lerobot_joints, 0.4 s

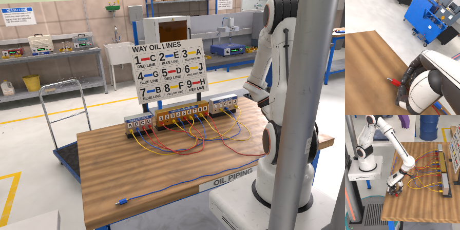R joints 34 21 121 -54 79 130, 314 -318 0, 1 -5 -100, -97 -26 0, 0, tips 24 54 155, 26 78 157, 9 62 105, -14 57 93, -30 55 84. Torso joints 530. Base. Camera -306 532 590, 82 -41 -41, -47 -88 -6
{"j1.pos": 33.8, "j2.pos": 20.9, "j3.pos": 120.6, "j4.pos": -53.8, "j5.pos": 78.6, "j6.pos": 129.8, "grip.pos": 0, "thumb_x.pos": 24.5, "thumb_y.pos": 53.9, "thumb_z.pos": 154.7, "index_x.pos": 26.1, "index_y.pos": 77.9, "index_z.pos": 156.9, "middle_x.pos": 9.2, "middle_y.pos": 61.8, "middle_z.pos": 105.3, "ring_x.pos": -14.2, "ring_y.pos": 57.2, "ring_z.pos": 93.5, "little_x.pos": -30.3, "little_y.pos": 55.3, "little_z.pos": 84.4, "t1.pos": 530.0, "forward.pos": 0.0, "left.pos": 0.0, "turn_left.pos": 0.0}

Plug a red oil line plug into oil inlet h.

{"j1.pos": 33.8, "j2.pos": 19.9, "j3.pos": 120.5, "j4.pos": -53.9, "j5.pos": 79.7, "j6.pos": 128.8, "grip.pos": 0, "thumb_x.pos": 24.5, "thumb_y.pos": 57.3, "thumb_z.pos": 152.8, "index_x.pos": 26.8, "index_y.pos": 74.2, "index_z.pos": 154.3, "middle_x.pos": 9.3, "middle_y.pos": 61.9, "middle_z.pos": 97.4, "ring_x.pos": -14.1, "ring_y.pos": 57.1, "ring_z.pos": 87.4, "little_x.pos": -29.2, "little_y.pos": 56.9, "little_z.pos": 78.6, "t1.pos": 530.1, "forward.pos": 0.0, "left.pos": 0.0, "turn_left.pos": 0.0}
